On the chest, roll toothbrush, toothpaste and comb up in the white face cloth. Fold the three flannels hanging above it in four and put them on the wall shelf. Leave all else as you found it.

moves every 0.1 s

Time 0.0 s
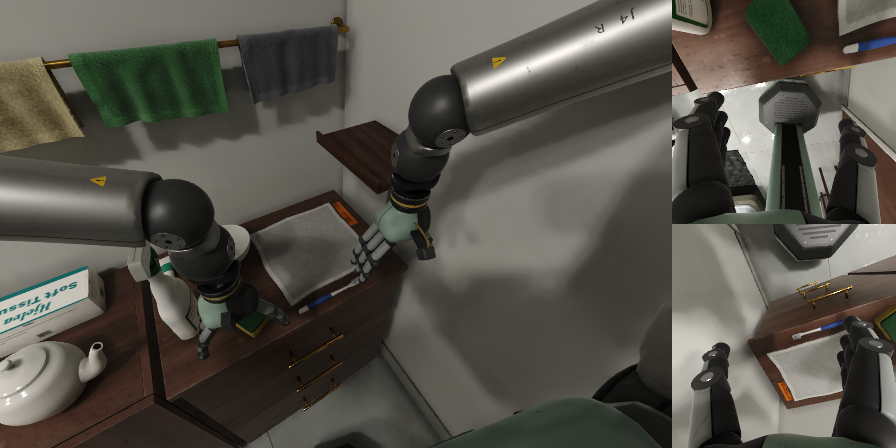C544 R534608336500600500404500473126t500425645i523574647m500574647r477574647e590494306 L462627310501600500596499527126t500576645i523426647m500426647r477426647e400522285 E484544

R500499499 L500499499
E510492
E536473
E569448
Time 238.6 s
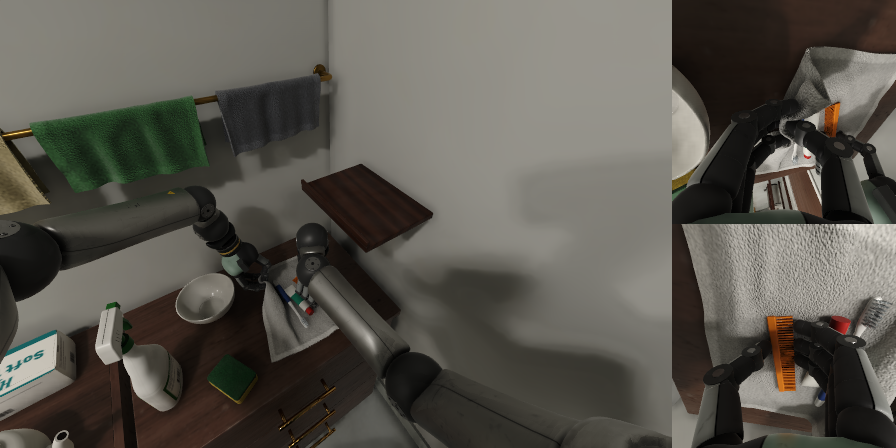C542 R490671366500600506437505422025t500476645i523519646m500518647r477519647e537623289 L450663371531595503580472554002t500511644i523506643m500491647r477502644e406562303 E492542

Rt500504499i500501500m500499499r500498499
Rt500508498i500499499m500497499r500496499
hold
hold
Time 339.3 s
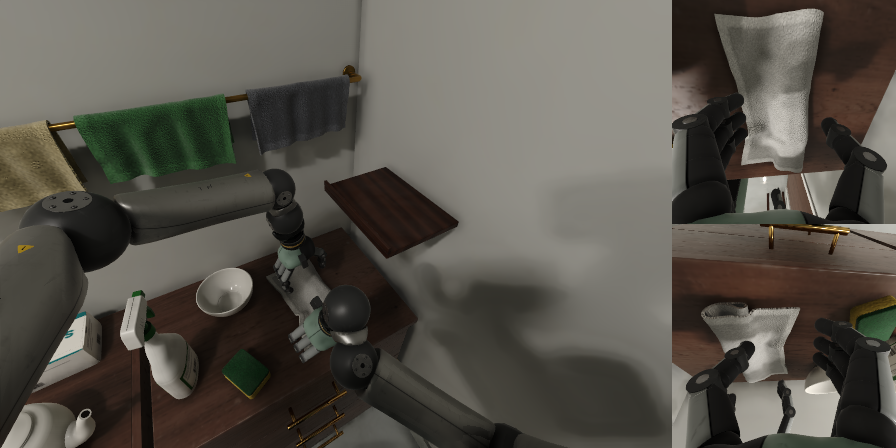C542 R493654325473593526422495437069t500456645i523543646m500543646r477543647e570638265 L483652369510599511587486548089t500554645i523447647m500447647r477447647e427557311 E492542

R504500496500499503500e497504488 L513503493498500502500
R503500496500499503500 L513505494498500502500
R502499496500499502500 L513505494498500502500
R501499495500498502500 L513505493498500502500
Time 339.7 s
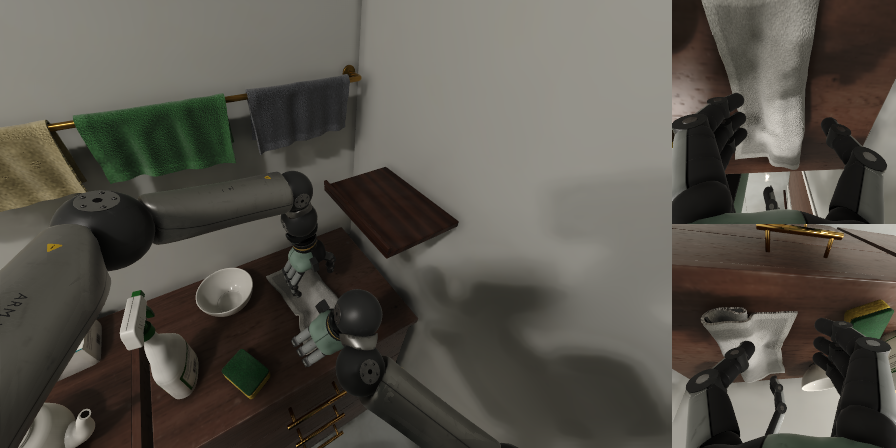C542 R494654323469591526423492436069t500456645i523543646m500543646r477543647e570639260 L489654366506599508587490548089t500554645i523447647m500447647r477447647e434558312 E492542

R502499496500498503500 L512504493499500502500
L508502495499500502500
L502500498
hold
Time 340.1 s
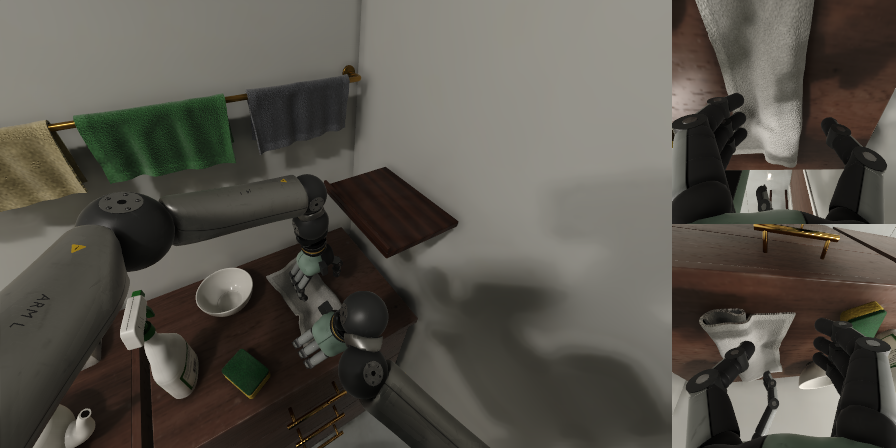C542 R495654323465590525425489435069t500456645i523543646m500543646r477543647e568640256 L493655364504600506587494548089t500554645i523447647m500447647r477447647e439559313 E492542

hold
hold
hold
R499499498
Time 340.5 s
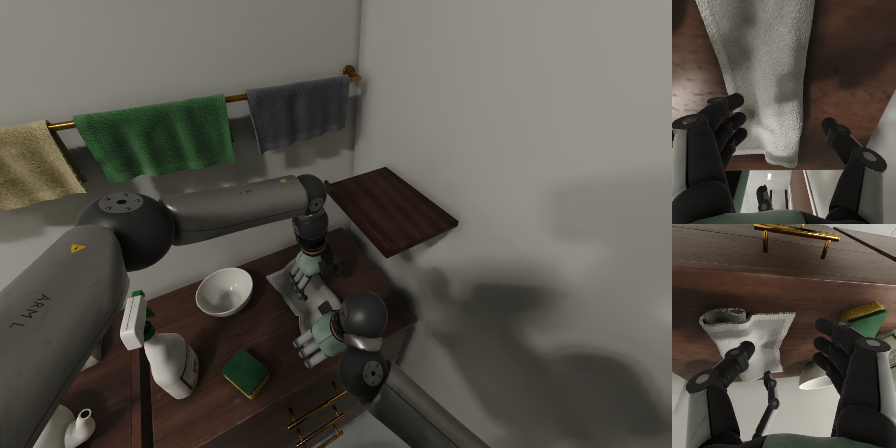C542 R495654323466591525425489435069t500456645i523543646m500543646r477543647e568640256 L493655364504600506587493548089t500554645i523447647m500447647r477447647e439559313 E492542

hold
hold
hold
L500503499
L501507500500500501500
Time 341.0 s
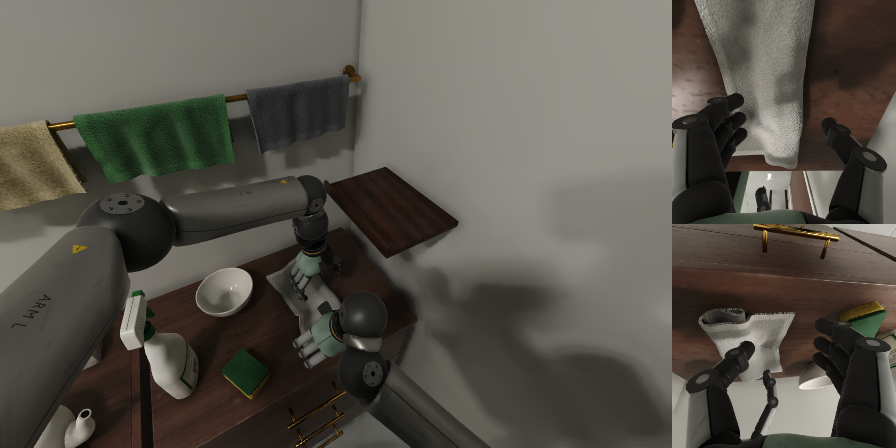C542 R494654323466591525425490435069t500456645i523543646m500543646r477543647e568640256 L493656365504600506587494548089t500554645i523447647m500447647r477447647e439559313 E492542

L501511500499500502500
L502515500499500502500
L501518499499501502500
L501518499499500502500
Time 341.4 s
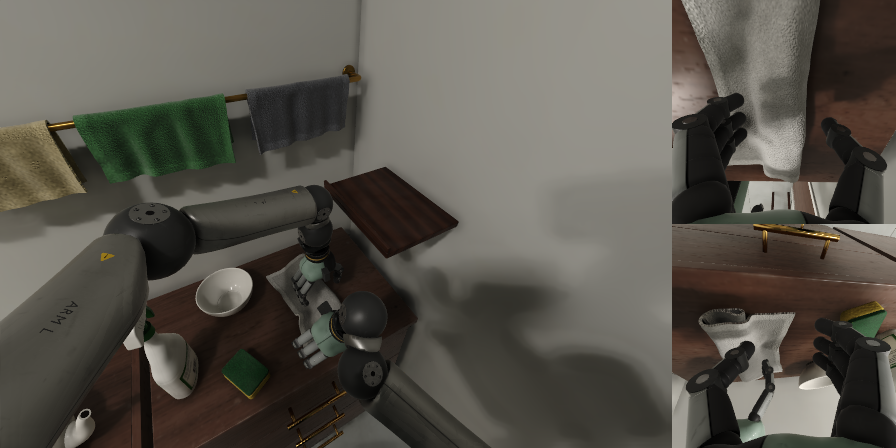C542 R494654322466591525425489435069t500456645i523543646m500543646r477543647e568640256 L493664365501600504588497548089t500554645i523447647m500447647r477447647e444563313 E492542

L500517500
L501516499500500501500
L499513499
L500508499
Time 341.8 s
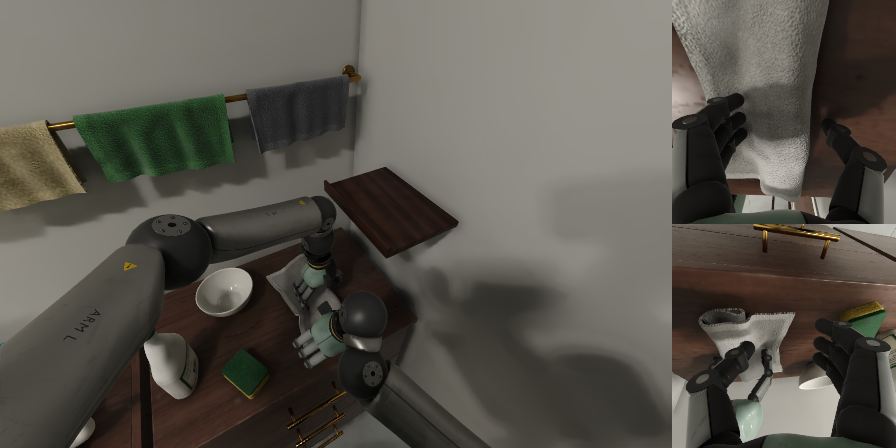C542 R494654322466591525425490435069t500456645i523543646m500543646r477543647e568640256 L493670365499600504588499548089t500554645i523447647m500447647r477447647e449568312 E492542

hold
hold
L499499499
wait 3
Lt500494500i500503500m500503500r500503500
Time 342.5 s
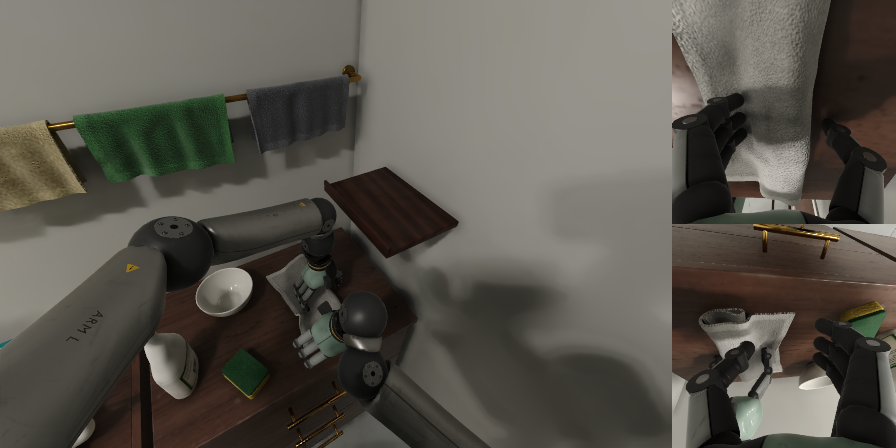C542 R494654323466591525425489435069t500456645i523543646m500543646r477543647e568640256 L493671365499600504588499548089t500554645i523447647m500447647r477447647e449568312 E492542

Lt500491500i500506500m500507500r500507500
Lt500488500i500509500m500510500r500510500
Li500511500m500511500r500511500
Li500512500m500511500r500512500
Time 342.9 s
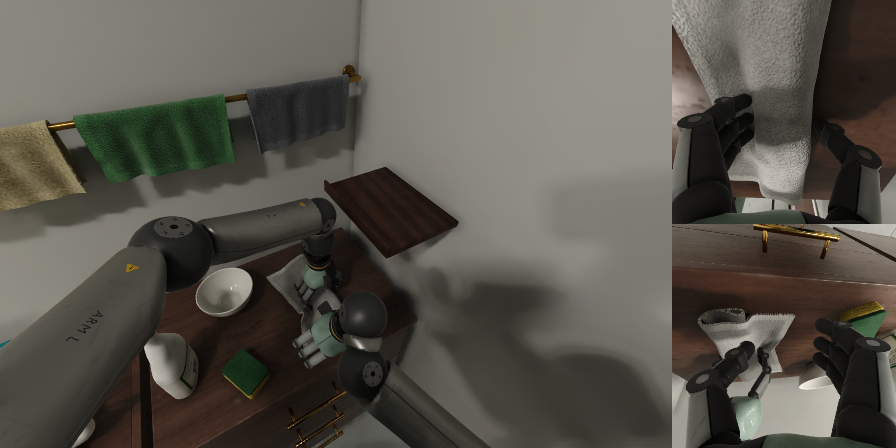C542 R494654323466591525425489435069t500456645i523543646m500543646r477543647e568640256 L493671365499600504588499548067t500543645i523457647m500458647r477457647e449568312 E492542

Lt500496500i500512500m500512500r500512500
Lt500495500i500512500m500511500r500512500
Lt500493500i500505500m500505500r500505500
Lt500490500i500505500m500505500r500505500
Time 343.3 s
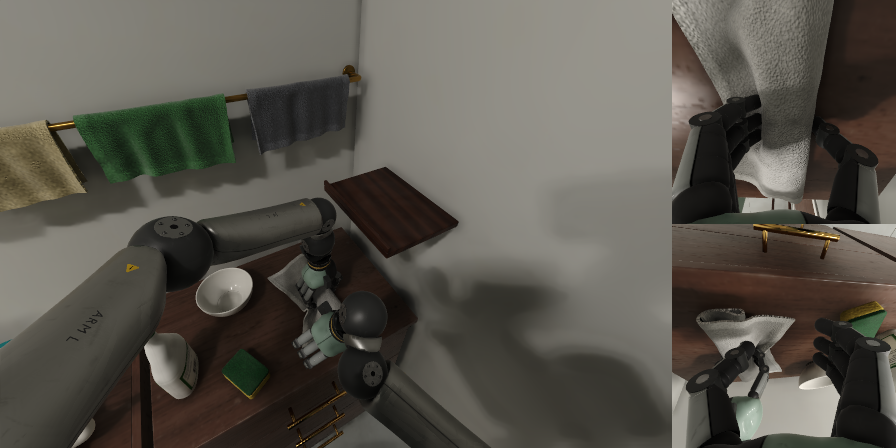C542 R494654323466591525425489435069t500456645i523543646m500543646r477543647e568640256 L493671365499600504588499548052t500538645i523468647m500468647r477468647e449568312 E492542

Lt500498500i500502500m500502500r500502500
Lt500496499i500505499m500504499r500504499
Lt500496499i500505499m500505499r500505499
Lt500496499
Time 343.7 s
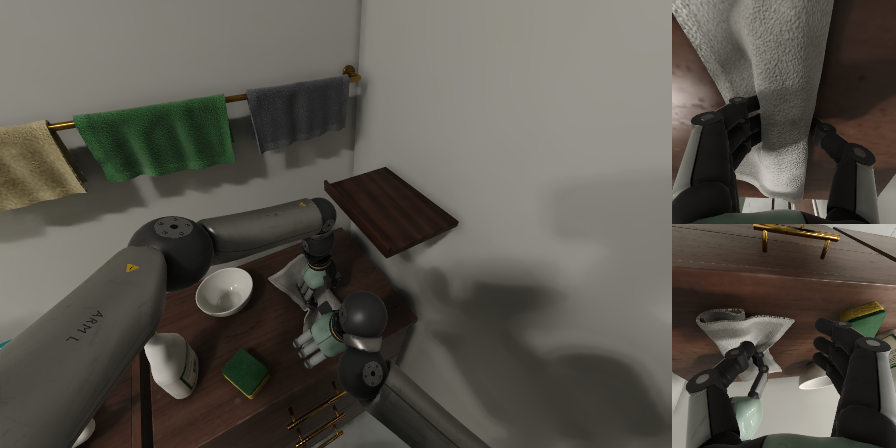C542 R494654323466591525425489435069t500456645i523543646m500543646r477543647e568640256 L493671365499600504588499548045t500535645i523471646m500472646r477472646e449568312 E492542

hold
Li500503500
hold
hold
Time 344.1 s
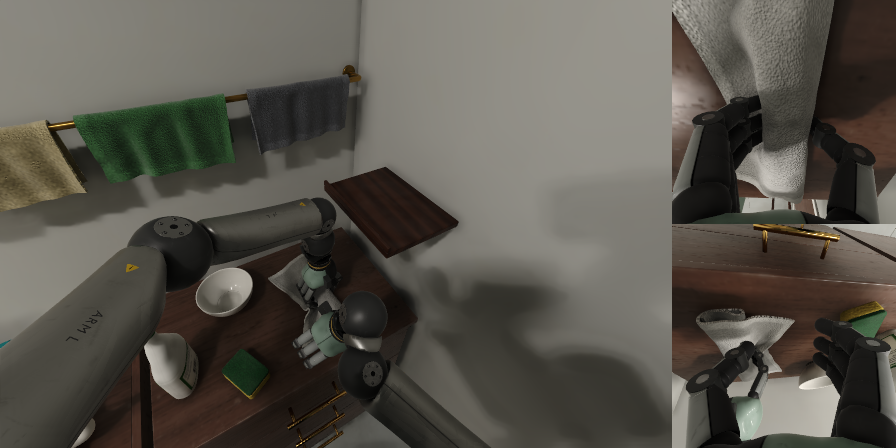C542 R494654323466591525425490435069t500456645i523543646m500543646r477543647e568640256 L493671365499600504588499548044t500535645i523471647m500472646r477472646e449568312 E492542

Lt500496500
hold
Li500503499m500503500
Lr500503500
